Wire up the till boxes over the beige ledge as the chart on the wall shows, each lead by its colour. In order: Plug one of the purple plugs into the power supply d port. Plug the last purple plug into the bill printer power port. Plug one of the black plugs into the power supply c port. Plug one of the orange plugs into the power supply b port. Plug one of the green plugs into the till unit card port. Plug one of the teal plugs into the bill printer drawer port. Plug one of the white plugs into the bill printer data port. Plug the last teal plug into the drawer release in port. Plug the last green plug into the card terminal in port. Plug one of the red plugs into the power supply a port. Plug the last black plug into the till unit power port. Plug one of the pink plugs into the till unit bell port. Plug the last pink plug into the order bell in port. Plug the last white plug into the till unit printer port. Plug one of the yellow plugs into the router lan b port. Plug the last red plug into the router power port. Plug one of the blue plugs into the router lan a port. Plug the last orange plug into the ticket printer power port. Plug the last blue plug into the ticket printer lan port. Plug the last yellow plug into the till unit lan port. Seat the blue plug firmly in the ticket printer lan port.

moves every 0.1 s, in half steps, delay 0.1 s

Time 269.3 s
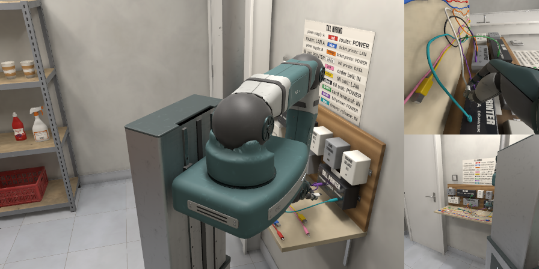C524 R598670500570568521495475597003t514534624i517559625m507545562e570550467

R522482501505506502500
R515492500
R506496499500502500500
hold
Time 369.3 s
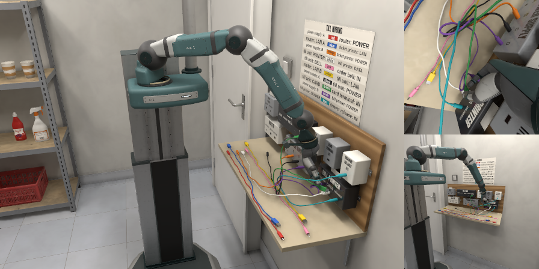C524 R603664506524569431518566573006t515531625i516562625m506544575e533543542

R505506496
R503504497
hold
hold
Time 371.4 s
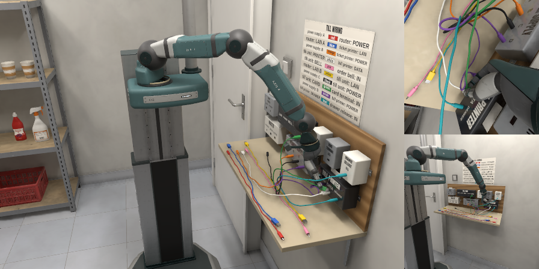C524 R604665506524568431519566572000t515538625i516558626m507544572e533544542

hold
Rm500500497
hold
hold
Rt502510497i502489496m500500498
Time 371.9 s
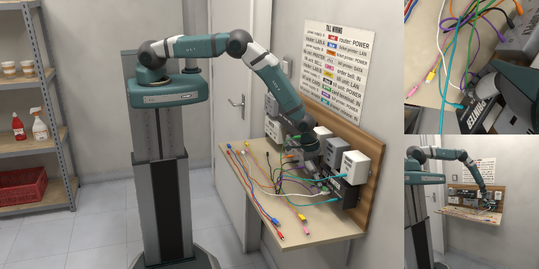C524 R604665506524568431519566572000t514538625i516558626m507544568e533544542

R497498499t503514495i503485494m500501498
R491490504499500498500m500500497
R483484510498498495500t502515495i502486495m500500497
R478478514494494492500t502514495m500500498
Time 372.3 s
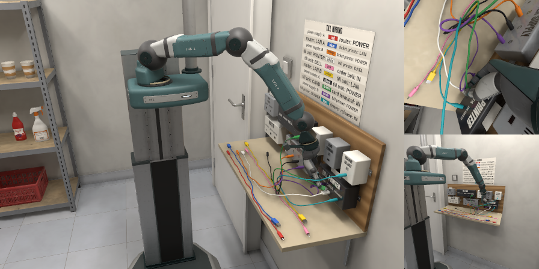C524 R602664506525568431519567572000t515538624i517557626m507544565e533542542

R475474513491488491500
R480478509488482492500
R486488504487478495500
R491492500487476495500
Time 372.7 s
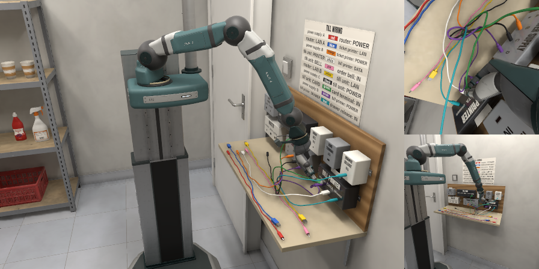C524 R598659509537561430516570569000t515539624i516557626m507545563e531533543

R493492499484476494500
R493490499484478494500
R491490500485478496500
R491492500485478496500
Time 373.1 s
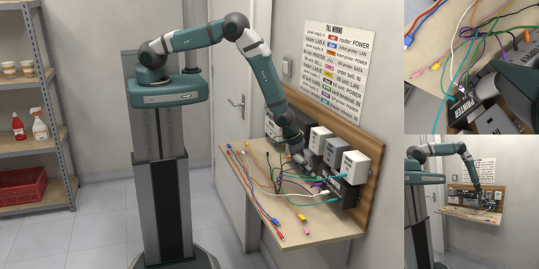C524 R597657509551551431507577563000t515539624i516557626m507545563e530530543

R493492499482478495500
R492490497482478495500
R490490498482480495500
R491490500482480495500
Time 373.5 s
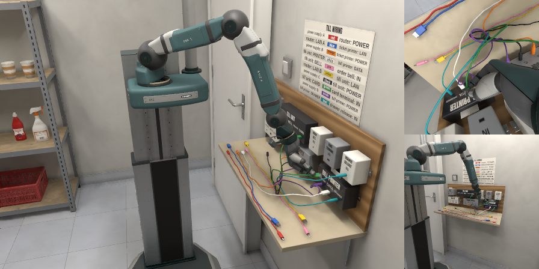C524 R596655509564541435501584554000t515539624i516557626m507545563e529528543

R493492499481480496500
R493492499481480497500
R493492499481480497500
R493490499481480496500
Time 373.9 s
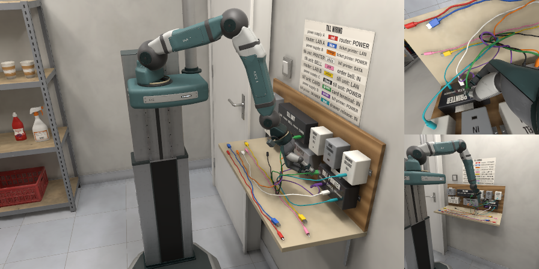C524 R595652509575530441496591541000t515539624i516557626m507545563e529527543

R495486498480482494500
R497478499479484492500
R498474501480484489500t504514496m500501499
R501472502480486489500
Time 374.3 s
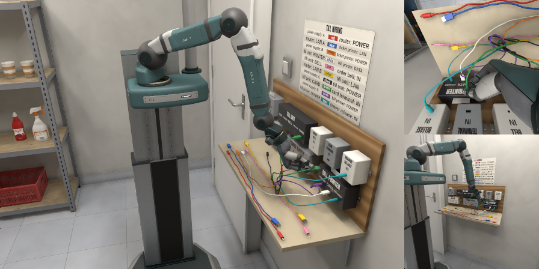C524 R595647509585516449497597525000t515539624i516557626m507545563e528526542

R501474502483488490500
R503482501489494494500
R500494500
hold
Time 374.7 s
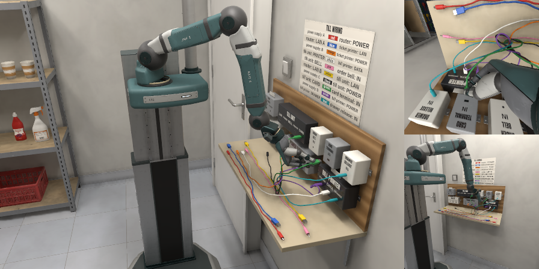C524 R595643510588508453500599516000t516539625i516557626m507546563e528525542

R500500500500500500500
hold
R509498496497498497500
R516498493494498496500
R518498492494498496500
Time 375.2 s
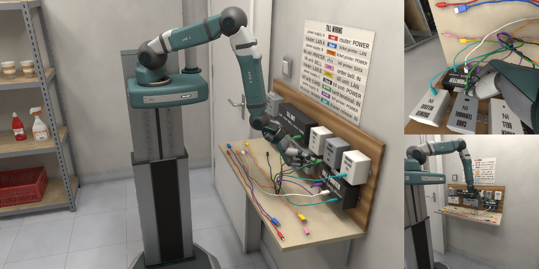C524 R597643509588506454501599515000t516539625i516557626m507546563e528526542

R517498495497498497500
R514498498497498499500
R512498501
hold
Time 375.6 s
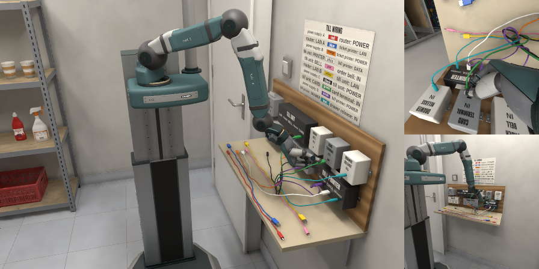C524 R601643508589503455503599512000t516539625i516557626m507546563e529528542

hold
hold
R500502500
hold
R503502501
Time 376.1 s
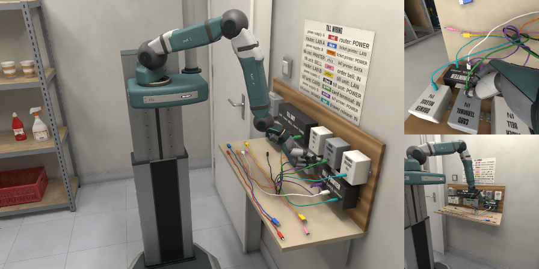C524 R601643509589503455503599512000t516539625i516557626m507546563e529528542

R505500502
R505500502500500500500
Rt502514495
R503500501
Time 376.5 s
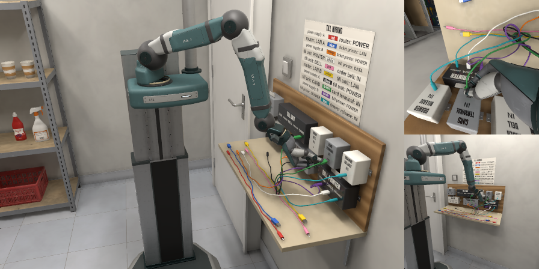C524 R602643509589503455503599512000t516539625i516557626m507546563e529529542

R504500500
hold
hold
R503498503500498500500
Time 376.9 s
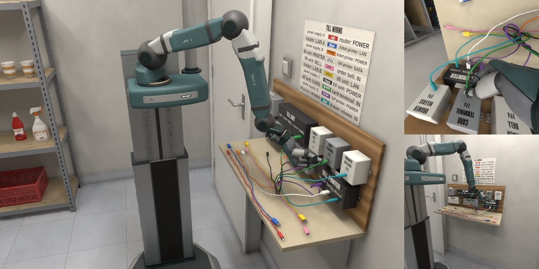C524 R602643509589503455503599512000t516539625i516557626m507546563e529529542

R505496502
R506494504
hold
R506496504
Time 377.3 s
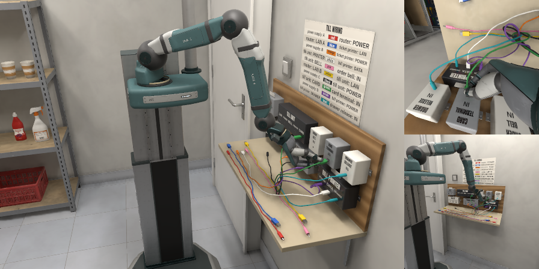C524 R602643509590504456502599513000t516539625i516557626m507546563e529528543

Rt500513495
hold
R507496501
hold
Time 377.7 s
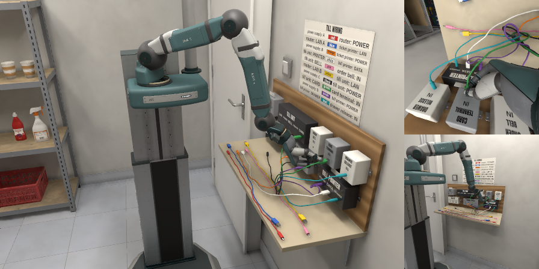C524 R602643509590504456502599513000t516539624i516557626m507546563e529528543

hold
R508498503498498495500
R506498504496498491500
R507498506496498491500
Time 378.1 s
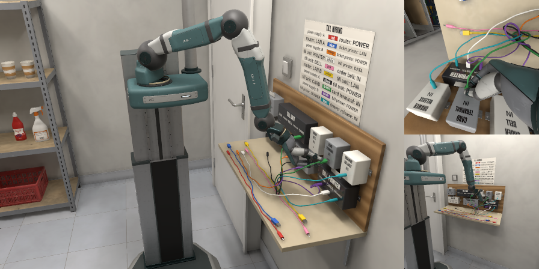C524 R602642510590501456504599512000t516539624i516557626m507546563e529528543

R509496505496498491500
R508496503496500491500
R508496503498500490500
hold
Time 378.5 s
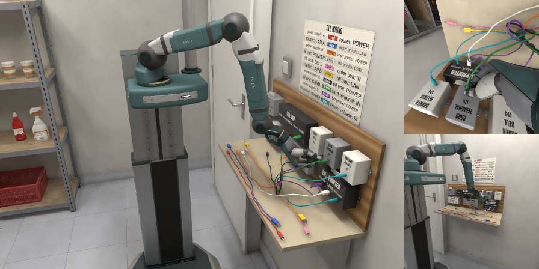C524 R602642510590495456510599509000t515539624i516557626m507546563e530531543

hold
R508496503
hold
Rt502517493i503481492m500499501
